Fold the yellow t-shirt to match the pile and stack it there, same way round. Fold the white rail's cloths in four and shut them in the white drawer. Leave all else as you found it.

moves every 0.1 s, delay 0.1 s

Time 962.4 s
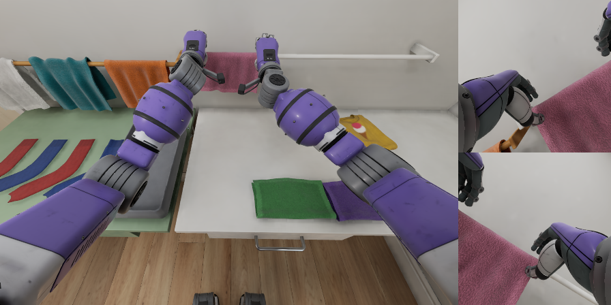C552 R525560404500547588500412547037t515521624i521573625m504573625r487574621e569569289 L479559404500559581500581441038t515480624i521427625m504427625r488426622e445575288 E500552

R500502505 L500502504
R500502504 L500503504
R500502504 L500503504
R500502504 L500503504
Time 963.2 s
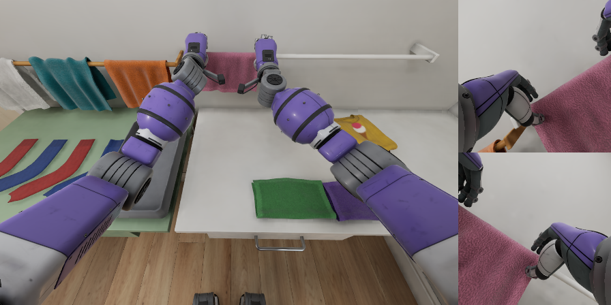C552 R525562408500547588500412547037t515521624i521573625m504573625r487574621e566568290 L479562408500559581500581441038t515480624i521427625m504427625r488426622e447574289 E500552

R500503504 L500503504
R500503504 L500503504
hold
L500501501
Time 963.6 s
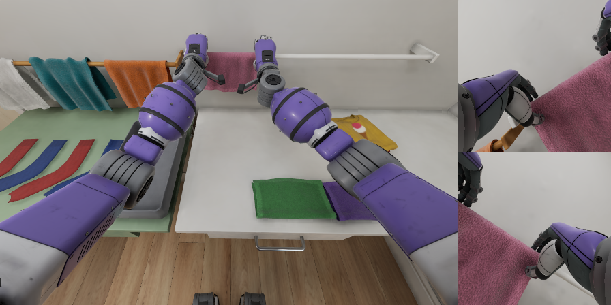C552 R525563409500547588500412547037t515521624i521573625m504573625r487574621e565567291 L479563409500559581500581441038t515480624i521427625m504427625r488426622e448573290 E500552

L500501500
R500500500
hold
hold
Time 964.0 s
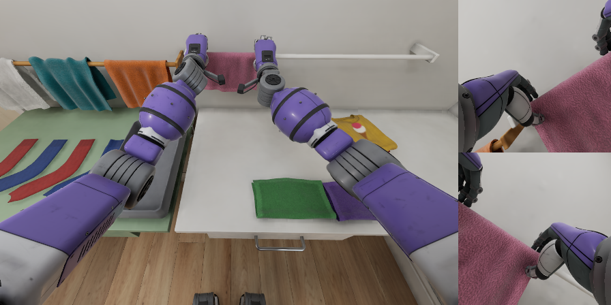C552 R525563409500547588500412547037t515521624i521573625m504573625r487574621e565567291 L479563409500559581500581441038t515480624i521427625m504427625r488426622e448573290 E500552

Rt500501500i500497500m500498500r500498500 Lt500497500i500503500m500503500r500503500
Rt500504500i500495500m500496500r500495500 Lt500495500i500505500m500505500r500505500
Ri500495500m500496500 Lt500495500i500505500m500505500r500505500
Ri500495500m500496500r500495500 Lt500495500i500505500m500505500r500505500
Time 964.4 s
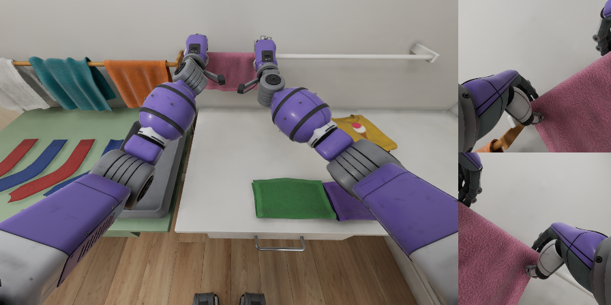C552 R525563409500547588500412547031t515524624i521569625m504570625r487570621e565567291 L479563409500559581500581441029t515475624i521431625m504431625r488430622e448573290 E500552

Rt500503500i500495500m500496500r500495500 Lt500496500i500505500m500505500r500505500
Ri500495500m500496500r500495500 Lt500496500i500505500m500505500r500505500
Rt500503500i500495500m500496500r500495500 Lt500495500i500505500m500505500r500505500
Rt500503500i500494500m500496500r500495500 Li500506500m500506500r500505500
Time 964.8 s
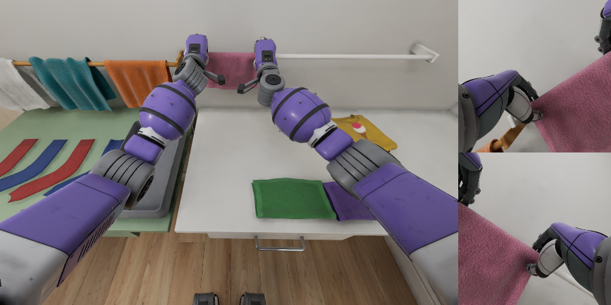C552 R525563409500547588500412547022t515527624i521564626m504565625r487563621e565567291 L479563409500558581500581442020t515472625i521436626m504436626r488437622e448573290 E500552

Rt500503500i500494499m500496500r500495500 Lt500494500i500506500m500506500r500505500
Rt500504500i500493499m500495500r500495500 Lt500493499i500508499m500507499r500505500
Ri500492499m500495500r500495500 Lt500497499m500503498r500506500
Rt499504500i500497499m500494499r501500500 Lt500491498i499507498m500505498r500502499
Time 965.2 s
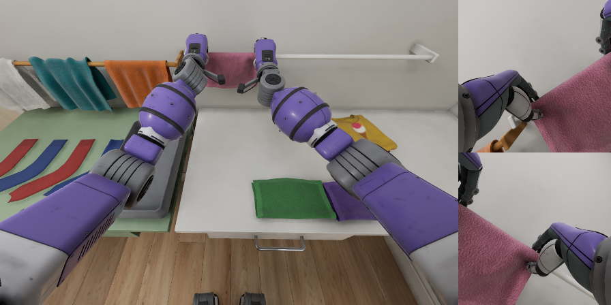C552 R525562409500547588500412547018t515529624i521561627m504562626r487559622e564567291 L479562409500558581500581442019t515472625i522438627m504438627r488441623e448573290 E500552

Rt500505500m500493499 Lt500486496i499509497m500506497r500503499
Rt500506500m500498499 Lt501482495i499511496m500507497r500504498
Rt500506500 Lr500503499
hold
Rt500507498i499495499m500494498r500499499
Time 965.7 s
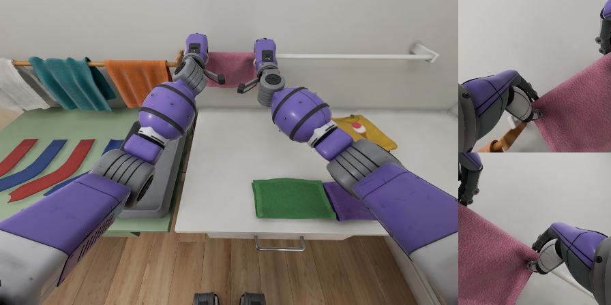C552 R525563409500547588500412547017t515531625i521563626m504563626r488561622e565567291 L479562409500558581500581442018t515471625i521439626m503438626r487441622e448573290 E500552

Rt501511497i499492498m500493498r500498499
Rt501514495i499490497m500492497
Ri500490497
hold
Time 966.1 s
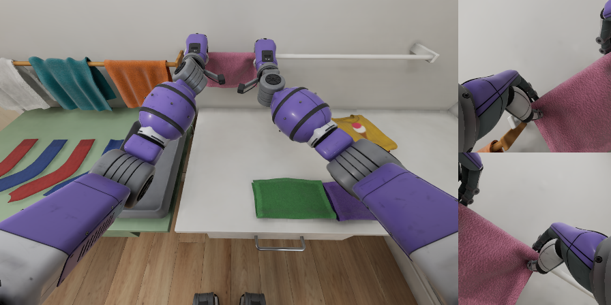C552 R525563409500547588500412547015t515532625i521562626m504562626r488561622e564567291 L479562409500558581500581442018t515471625i521439626m503438626r487441622e448573290 E500552

Rt501513496
hold
hold
hold
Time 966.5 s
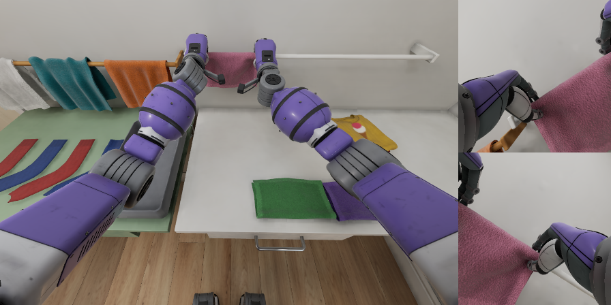C552 R525563409500547588500412547014t515532624i522562626m504562626r488561622e564567291 L479562409500558581500581442018t515471625i521439626m503438626r487441622e448573290 E500552

hold
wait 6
R500500499t501514496i499490497 L500501499t501482495m501507497
R500500498e504498500
R500499498 L500500498
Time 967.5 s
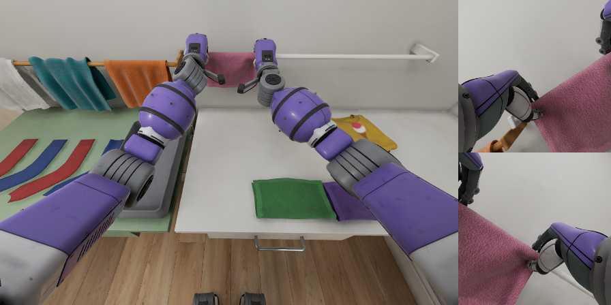C552 R525563409500547588500412547014t515532624i521562626m504562626r488561622e565567291 L479562409500558581500581442018t515471625i521439626m504438626r487441622e448573290 E500552

R500499497
L500499498
R500498496 L499499497
L500498497
Rm501492497 L500498496
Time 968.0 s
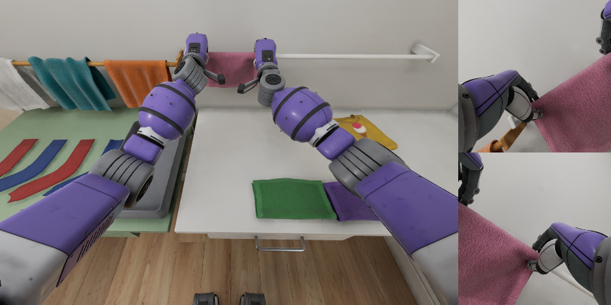C552 R525563409500547588500412547015t515532625i521562626m504562626r488561622e566567291 L479562409500559581500581441018t515471625i521438626m504438626r487441622e447573289 E500552

R500497495 L500497496500500500500
R500497494
L500497495
R500496494 L500496494
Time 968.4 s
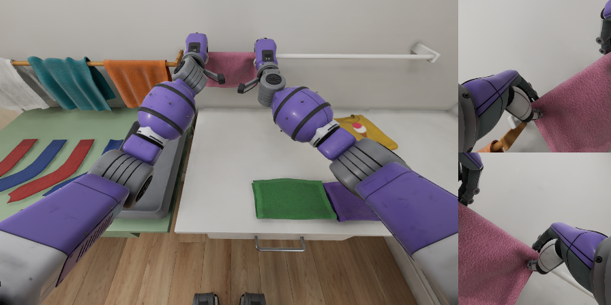C552 R525563408500547588500412547015t515533625i521562626m504562627r488561622e566567290 L479562408500559581500581441018t515471625i521438626m504438626r487441622e447573289 E500552

R500496493
L500496494m500508497
R500495492 L500495493
hold
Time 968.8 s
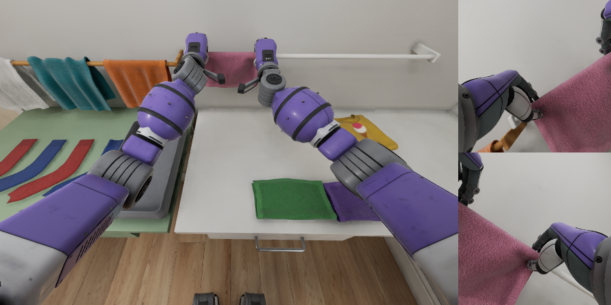C552 R525563408500548588500412548015t515532625i521563626m504563627r488561622e566567290 L479562408500559581500581441018t515471625i521438626m504438626r487441622e447573288 E500552

R500495492 L500495493
R499496492 Lt501486496i499510497m501507497
R499496492 L500496494t501488497i499509498m501506498
R499496493 L500496495
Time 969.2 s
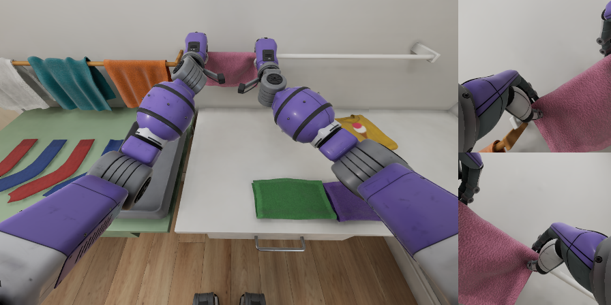C552 R525562407500547588500412547017t515531625i521563626m504564627r488561622e567567290 L479561407500559581500581441012t515468624i521440626m504440626r487444621e446574289 E500552

R499497494 Lt501488497m500505498
Rt501516495 Lt501491498i500506498
R500499497 L500500500t501492497i500506497m500502499r500501500
Lt501491497i500507497m500503499
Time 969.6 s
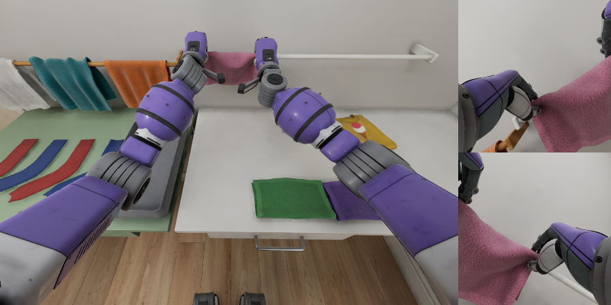C552 R525561406500547588500412547014t515533624i521561626m504562627r488559621e568568290 L479560407500559581500581441004t516463623i521444625m504443624r487444621e446574289 E500552

R500501500 L500499500t501490497
R500502501 L500499500r500501500
R501502501 L500499500
L500500500
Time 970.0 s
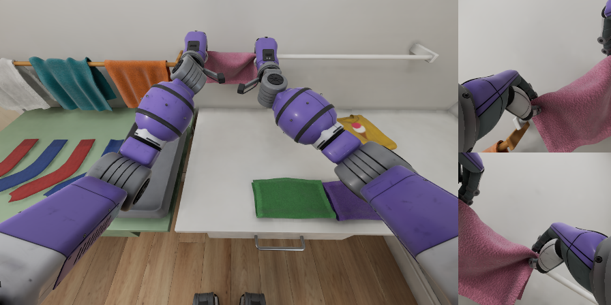C552 R524560405500547588500412547004t515539623i521557625m505558625r488559621e569568290 L479560406500559581500581441003t516462623i521444625m504443625r487445621e446574289 E500552

R501501501 L500499500r500501500
L500499499i499507498
R501501500
R501500500 L500500499r500501500
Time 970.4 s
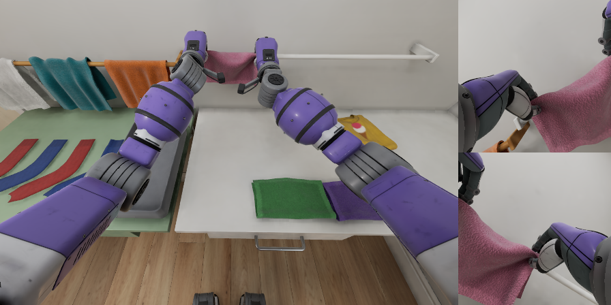C552 R525560405500547588500412547003t515539623i521557625m505558625r488559621e569568289 L479560405500559581500581441003t516462623i521444625m504443625r487446621e445574289 E500552

R501500500 L500499499m500503499
R500499500 L500499499
R500499499 L500499499r500501500
Lt501490497i500507498m500503499
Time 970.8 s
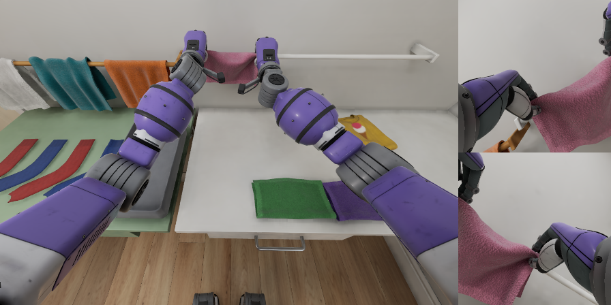C552 R525560404500547588500412547003t515539623i521557625m505558625r488559621e569568289 L479559405500559581500581441003t515462623i520444625m504444625r487447621e445574288 E500552

R500500499 L500499498
R500499498 Lm500504499r500501500
L500499498i500508497
R500499499 Lt501489496
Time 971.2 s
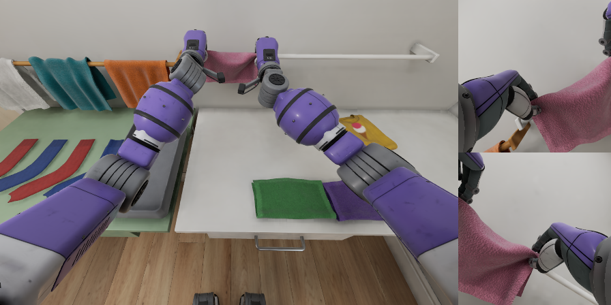C552 R525560404500547588500412547003t515539623i521557625m505557625r488559621e570568289 L479559404500559581500581441003t516462624i521444625m504444625r487448621e445575288 E500552

Lr500501500
hold
hold
Lr500501500
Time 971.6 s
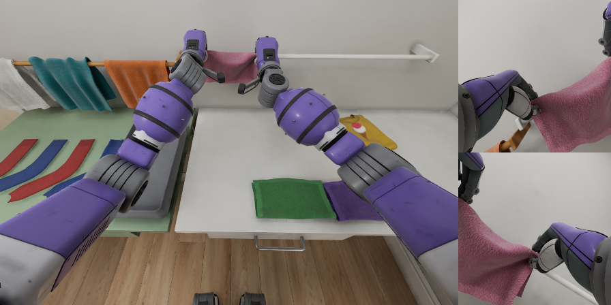C552 R525560404500547588500412547003t515539623i521557625m505557625r488559621e570568289 L479559404500559581500581441003t516462624i521445625m504444625r487449621e445575288 E500552

hold
hold
Lr500501500
hold
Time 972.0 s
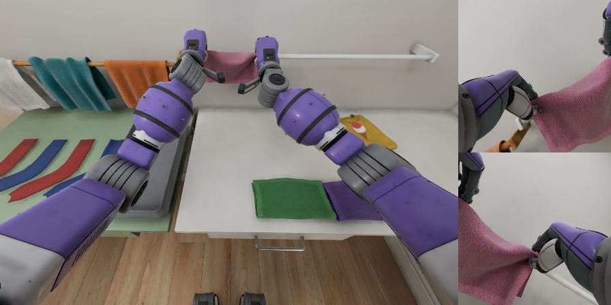C552 R525560404500547588500412547003t515539623i521557625m505557625r488559621e570568289 L479559404500559581500581441003t516462624i521445625m504444625r487450621e445575288 E500552

hold
R500498498499500500500t502510497i500493498m500496499r500499500 L500498497t501486495i499509497m501505498r500502499
R500495496498500500500t502516494i499490496m500494498r500498499 L500496495t502481492i499513495m501506497
R500492494497500500500t502517493i499489496 L500495493t502480492r501502499
